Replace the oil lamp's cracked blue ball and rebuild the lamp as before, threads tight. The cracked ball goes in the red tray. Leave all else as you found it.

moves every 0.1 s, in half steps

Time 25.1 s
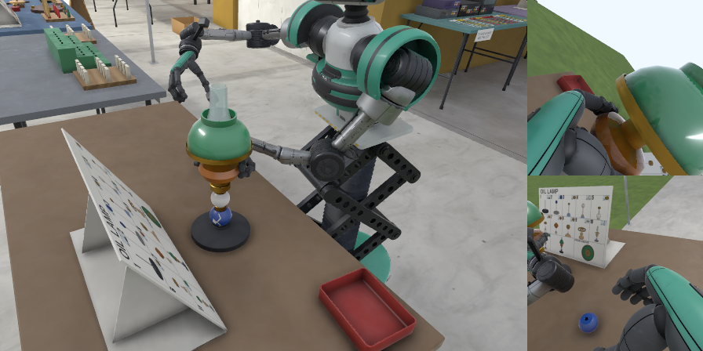C533 R450605521549572451430500429072t515503624i521590625m504590625r488591622l473592608e496585627 L480611423475500403403499525086t515505624i523403627m506404626r490457556l478458551e547630472

L504500507497514499500t500501500i500497499m500497500e523514486
L509498514497528499500t499501500i500497499m500497500e543524466
L517500513499552498500t500506499i500496499m500493500r500501502l500501501e588538447
L525500506502576499500i500493498m500493500r500501504l500501504e634540435
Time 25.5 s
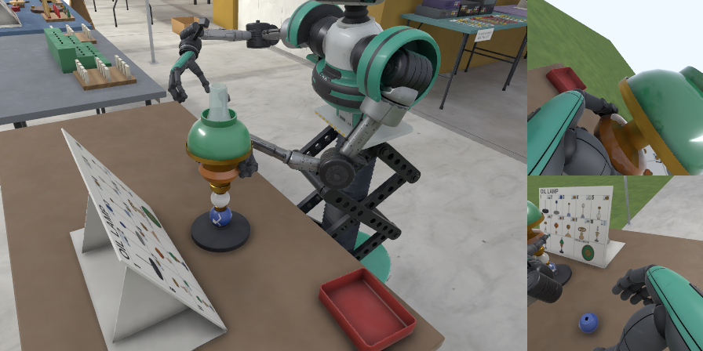C533 R450605521549572451430500429072t515503624i521590625m504590625r488591622l473592608e496585627 L481611425456500410410500544091t515507624i523401627m506400626r490458556l478459551e557635466

L535502498501594497500r500502507l500501503e674528415
L539498491500600500500t500501500l501501505e694496387
L533498480500600500500i500498499l500500503e694460375
L523498469500596500500i501500500r500500502l500500503e682420377
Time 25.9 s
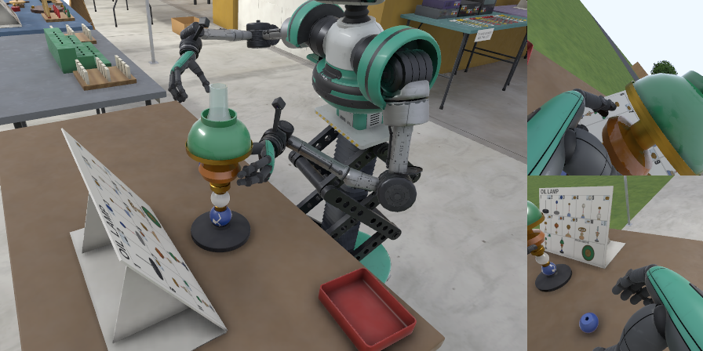C533 R451604521549572451430500429072t515503624i521590625m504590625r488591622l473592608e496585627 L486610425409500458458500591096t515512623i523395625m506395626r490460563l478460556e594635445

L515500463500594500500r500500502l500500502e659374365
L509496459498594501500i500498499r500500502e628334361
L502496463500588500500r500500502e585346397
L496496470502576499500r500500502l501500501
